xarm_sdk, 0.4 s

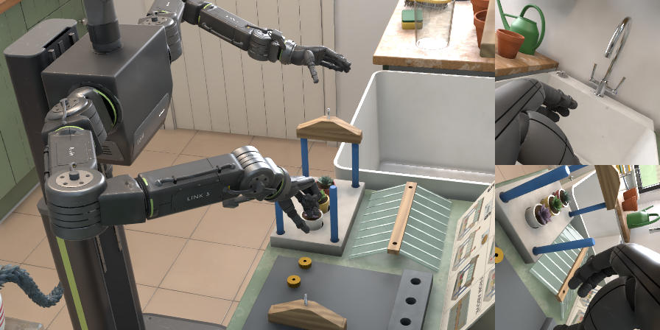R 525 -200 188, 47 -1 -88, 3 100 0, 37, tips 12 14 105, 20 64 105, 5 64 105, -8 34 55, -18 32 50. L 447 396 206, 70 -58 -43, -68 -73 -12, 81, tips 13 10 103, 18 -89 104, 3 -90 105, -11 -90 102, -24 -88 86. Base. Camera 820 -1308 1043, -29 79 -53, 95 29 -8
right.set_servo_cartesian([525.0, -199.6, 188.1, 179.8, 28.1, 178.0])
right.set_gripper_position(393)
right.move_thumb(12.1, 14.0, 104.7)
right.move_index(19.9, 63.9, 105.3)
right.move_middle(5.5, 63.9, 105.2)
right.move_ring(-8.2, 33.7, 55.4)
right.move_little(-18.0, 32.4, 49.6)
left.set_servo_cartesian([447.1, 395.6, 206.2, -164.2, -63.7, -57.2])
left.set_gripper_position(850)
left.move_thumb(12.6, 10.3, 103.3)
left.move_index(17.7, -89.0, 104.3)
left.move_middle(3.3, -89.5, 105.2)
left.move_ring(-10.5, -90.1, 102.1)
left.move_little(-23.6, -87.9, 85.7)
base.move(0.0, 0.0, 0.0)

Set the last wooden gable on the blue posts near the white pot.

right.set_servo_cartesian([533.9, -290.6, 132.8, 180.3, 27.6, 177.7])
right.set_gripper_position(395)
right.move_thumb(12.2, 13.9, 104.7)
right.move_index(19.9, 64.1, 105.3)
right.move_middle(5.4, 63.6, 105.2)
right.move_ring(-8.6, 33.6, 54.8)
right.move_little(-17.7, 32.5, 49.0)
left.set_servo_cartesian([447.0, 395.6, 206.2, -164.0, -63.7, -57.3])
base.move(0.1, 0.0, 0.0)
